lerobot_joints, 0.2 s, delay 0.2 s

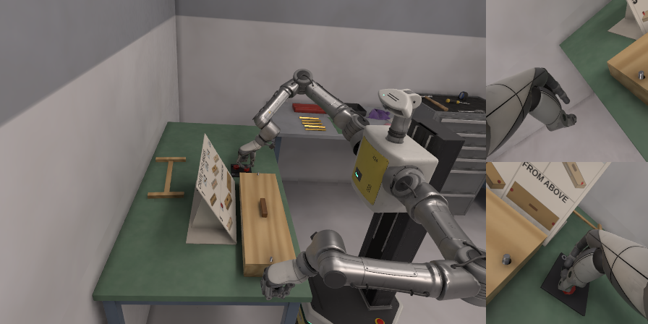R joints 105 78 -117 112 -118 39 -108, 599 -297 51, 3 1 -100, 100 3 3, 0, tips 18 39 123, 19 62 124, 7 48 73, -11 45 65. L joints 39 93 -39 94 -90 51 -170, 598 478 103, 0 0 -100, -100 8 0, 14, tips 15 -29 134, 16 -72 135, 7 -47 80, -11 -43 71. Torso joints 611. Base. Camera 799 1021 866, -12 -85 -51, -99 10 7
{"right_j1.pos": 105.5, "right_j2.pos": 77.8, "right_j3.pos": -117.2, "right_j4.pos": 112.3, "right_j5.pos": -118.1, "right_j6.pos": 39.3, "right_j7.pos": -108.4, "right_grip.pos": 0, "right_thumb_x.pos": 17.6, "right_thumb_y.pos": 38.7, "right_thumb_z.pos": 123.0, "right_index_x.pos": 19.0, "right_index_y.pos": 62.5, "right_index_z.pos": 124.2, "right_middle_x.pos": 7.2, "right_middle_y.pos": 47.6, "right_middle_z.pos": 72.7, "right_ring_x.pos": -10.5, "right_ring_y.pos": 44.7, "right_ring_z.pos": 64.8, "left_j1.pos": 38.9, "left_j2.pos": 93.1, "left_j3.pos": -38.6, "left_j4.pos": 94.2, "left_j5.pos": -90.2, "left_j6.pos": 51.3, "left_j7.pos": -169.6, "left_grip.pos": 13, "left_thumb_x.pos": 15.1, "left_thumb_y.pos": -29.4, "left_thumb_z.pos": 134.5, "left_index_x.pos": 16.2, "left_index_y.pos": -72.0, "left_index_z.pos": 135.1, "left_middle_x.pos": 7.1, "left_middle_y.pos": -46.8, "left_middle_z.pos": 79.8, "left_ring_x.pos": -10.7, "left_ring_y.pos": -43.0, "left_ring_z.pos": 71.4, "t1.pos": 611.2, "forward.pos": 0.0, "left.pos": 0.0, "turn_left.pos": 0.0}

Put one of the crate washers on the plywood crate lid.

{"right_j1.pos": 110.1, "right_j2.pos": 78.6, "right_j3.pos": -116.2, "right_j4.pos": 114.6, "right_j5.pos": -113.5, "right_j6.pos": 43.7, "right_j7.pos": -109.4, "right_grip.pos": 0, "right_thumb_x.pos": 17.7, "right_thumb_y.pos": 42.8, "right_thumb_z.pos": 121.7, "right_index_x.pos": 19.0, "right_index_y.pos": 58.5, "right_index_z.pos": 122.6, "right_middle_x.pos": 7.1, "right_middle_y.pos": 47.7, "right_middle_z.pos": 72.9, "right_ring_x.pos": -10.6, "right_ring_y.pos": 44.7, "right_ring_z.pos": 64.9, "left_j1.pos": 38.9, "left_j2.pos": 93.1, "left_j3.pos": -38.6, "left_j4.pos": 94.2, "left_j5.pos": -90.2, "left_j6.pos": 51.2, "left_j7.pos": -169.7, "left_grip.pos": 13, "left_thumb_x.pos": 14.8, "left_thumb_y.pos": -28.6, "left_thumb_z.pos": 133.8, "left_index_x.pos": 16.1, "left_index_y.pos": -71.8, "left_index_z.pos": 135.1, "left_middle_x.pos": 6.9, "left_middle_y.pos": -47.1, "left_middle_z.pos": 79.7, "left_ring_x.pos": -10.8, "left_ring_y.pos": -43.0, "left_ring_z.pos": 71.5, "t1.pos": 611.7, "forward.pos": 0.0, "left.pos": 0.2, "turn_left.pos": 0.0}
